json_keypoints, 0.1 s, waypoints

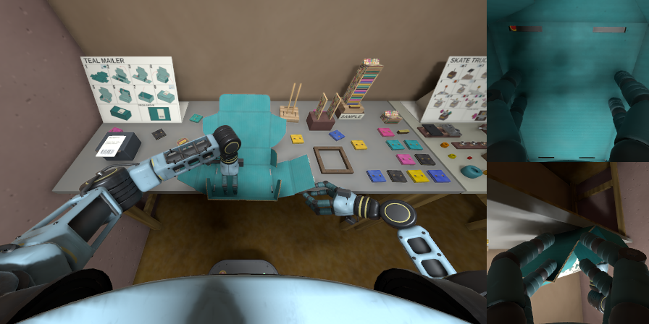R 359 -237 880, 49 68 -55, -78 62 6, 28, tips 19 -22 131, 19 22 131, -19 22 131, -19 -22 131. L 454 46 835, 0 0 -100, 100 -2 0, 105, tips 19 61 131, 19 -61 131, -19 -60 131, -19 61 131. Base. Head 0 54. Camera 122 -2 1407, 58 0 -81, 0 -100 0
{"right": {"points": [300.3, -318.2, 945.9, 378.1, -252.0, 878.5, 340.7, -222.2, 881.6], "thumb": [18.6, -22.4, 131.4], "index": [18.6, 21.7, 131.0], "middle": [-18.6, 22.0, 131.2], "ring": [-18.6, -22.2, 131.2]}, "left": {"points": [453.7, 46.5, 955.2, 516.0, 45.0, 835.1, 391.1, 47.9, 835.3], "thumb": [18.6, 60.6, 131.1], "index": [18.6, -60.6, 131.5], "middle": [-18.6, -60.4, 131.5], "ring": [-18.6, 60.6, 131.2]}, "base": [0.0, 0.0, 0.000], "head": [-0.001, 0.949]}

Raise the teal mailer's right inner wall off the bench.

{"right": {"points": [352.6, -270.7, 1010.2, 402.5, -183.8, 939.9, 356.4, -170.4, 940.1], "thumb": [18.6, -22.3, 131.4], "index": [18.6, 21.7, 131.1], "middle": [-18.6, 21.9, 131.3], "ring": [-18.6, -22.6, 131.2]}, "left": {"points": [453.7, 48.4, 947.2, 514.9, 46.8, 827.1, 392.2, 49.5, 827.2], "thumb": [18.4, 59.9, 131.4], "index": [18.6, -59.0, 131.9], "middle": [-18.6, -58.9, 131.9], "ring": [-18.6, 58.6, 131.4]}, "base": [-0.1, -0.2, 0.000], "head": [-0.014, 0.947]}
